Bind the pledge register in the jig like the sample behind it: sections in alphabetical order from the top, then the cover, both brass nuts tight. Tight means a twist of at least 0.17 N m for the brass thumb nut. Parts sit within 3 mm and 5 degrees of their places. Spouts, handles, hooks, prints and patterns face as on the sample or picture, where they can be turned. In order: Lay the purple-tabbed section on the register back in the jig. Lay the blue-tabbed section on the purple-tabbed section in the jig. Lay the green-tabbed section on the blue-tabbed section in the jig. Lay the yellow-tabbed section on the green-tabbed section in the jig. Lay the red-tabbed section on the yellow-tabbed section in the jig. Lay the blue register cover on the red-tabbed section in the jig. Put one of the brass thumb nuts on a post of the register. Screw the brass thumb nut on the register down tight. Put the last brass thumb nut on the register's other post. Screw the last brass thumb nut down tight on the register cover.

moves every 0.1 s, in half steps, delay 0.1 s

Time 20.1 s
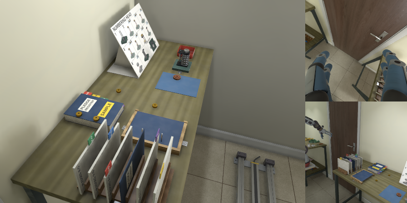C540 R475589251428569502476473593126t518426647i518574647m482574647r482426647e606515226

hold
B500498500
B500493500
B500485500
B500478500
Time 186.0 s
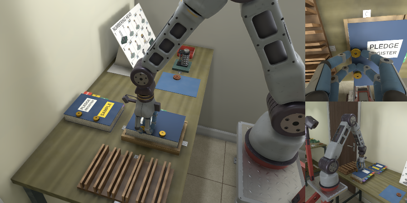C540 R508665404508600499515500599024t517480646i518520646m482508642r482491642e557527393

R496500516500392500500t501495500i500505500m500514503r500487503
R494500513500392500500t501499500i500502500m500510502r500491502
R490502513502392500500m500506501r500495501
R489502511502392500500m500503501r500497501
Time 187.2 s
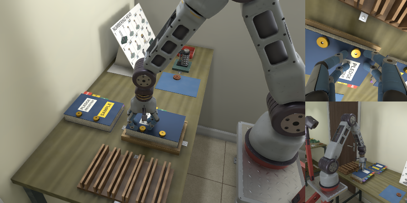C540 R504666409499600508400500490036t519474646i518526646m482525646r482475646e557527392

R500502500500504500500i500499500m500499500r500501500
R500502500498508500500t500504500i500496500m500495500r500505500
R500502500498510500500t500508500i500492500m500492500r500508500
R502500500500510500500t500510500i500490500m500490500r500511500
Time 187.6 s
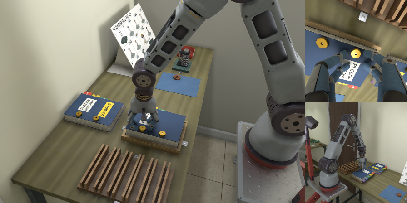C540 R504666409500600507400500494031t519476646i518524646m482523646r482478646e557527393

R502500500500510500500t500510500i500490500m500496500r500505500
R500500500500510500500t500498500i500501500m500495500r500505500
R500500500500510500500t500506498i500491497m500493498r500508498
R502502500500508500500t500520491i500473487m500475488r500525487
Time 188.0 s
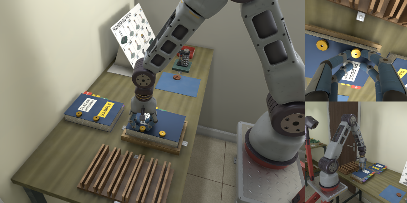C540 R504666409500600507400500502022t519480647i518519647m482515646r482486647e557527393

R502500500500508500500t500532484i500459476m500463476r500537475
R502500500500512500500t500534480i500455470m500465474r500534474
R502500498500522500500i500455470
R504500499500536500500m500467476r500533476
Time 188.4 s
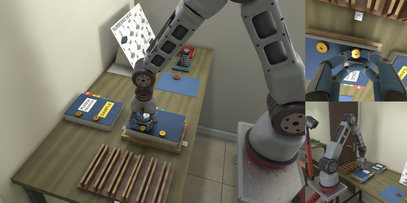C540 R505666409501600507401500510017t519484646i518517646m482505642r482496642e557527393

R506498499500544500500
R506498499500548500500
R506500497500550500500
R506500497500548500500
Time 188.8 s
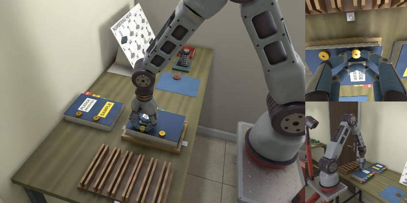C540 R506666409503600507409500542017t517484646i518517646m482505642r482496642e556528392

R506498499500532500500
hold
hold
Rt502525487i499463480m500474483r500526483
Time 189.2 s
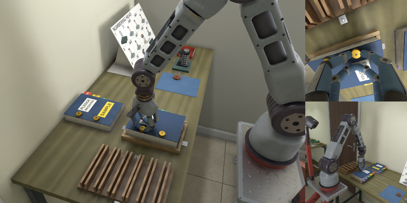C540 R506666408504600506418500557017t517484646i518517646m482505642r482496642e557527392

Rt501509497i500486496m500490496r500510496
Rt500499500i500500501m500500501r500501500
Ri500500499m500500499r500500499
Ri500500499m500500499r500500499
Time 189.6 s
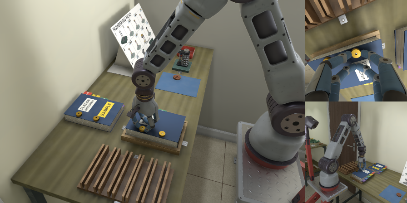C540 R507666409504600506418500558021t517482646i518519647m482507644r482494643e557527392

Rt500500499i500500499m500500499r500500499
Rt500497500i500501500m500502500r500498500
Rt501492500i500505499m500510501r500490501
Rt501489501i500510500m500516503r500483503
Rt501489500i500512500m500519503r500480503
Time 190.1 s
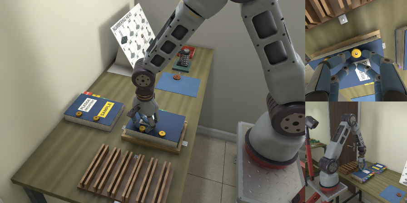C540 R507666409504600506418500558030t517476646i518523646m482513644r482488643e557527392

Rt501489500i500512500m500518502r500481502
Rt501489500i500511500m500516501r500484501
Rt500489500i500511500m500514500r500486501
Rm500511500r500489500
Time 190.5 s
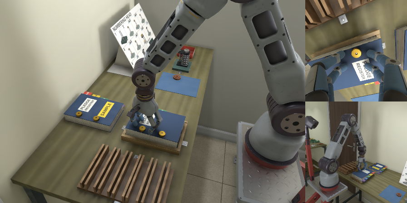C540 R507666409504600506418500558059t518462646i518537646m482534646r482466646e557527392

Rt500497500i500504500r500493500
hold
hold
hold
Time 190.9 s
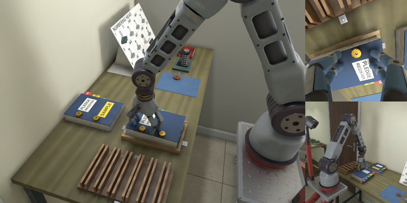C540 R507666409504600506418500558069t518457646i518543646m482543646r482457646e557527392

hold
R500496500
R500488500
R498476498
R497464494
R496448483
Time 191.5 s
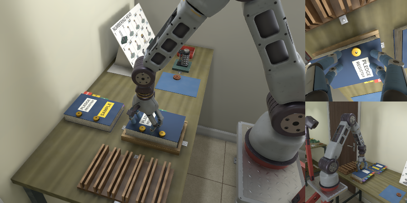C540 R506662408504600506418500558069t518457646i518543646m482543646r482457646e560525391

R493434475
R490426465
R487426460
R489434462
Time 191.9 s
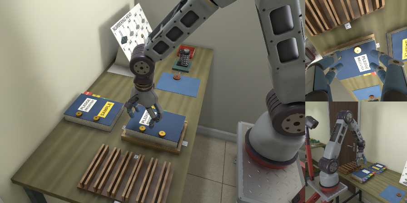C540 R505648402504600506418500558069t518457646i518543646m482543646r482457646e569519386

R492448469
R494472481
R497492494
hold
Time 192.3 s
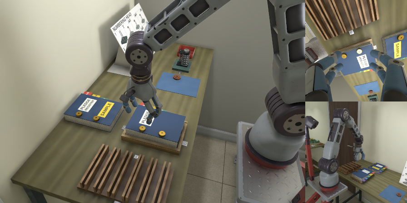C540 R503639396504600506418500558069t518457646i518543646m482543646r482457646e573518384

hold
hold
hold
hold
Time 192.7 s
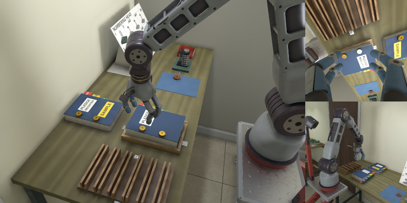C540 R503639397504600506418500558069t518457646i518543646m482543646r482457646e573518384

hold
hold
hold
hold
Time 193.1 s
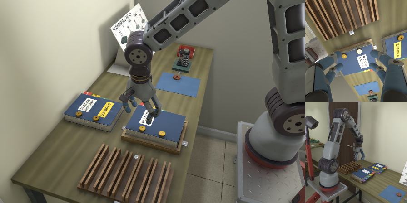C540 R503639397504600506418500558069t518457646i518543646m482543646r482457646e573518384

done
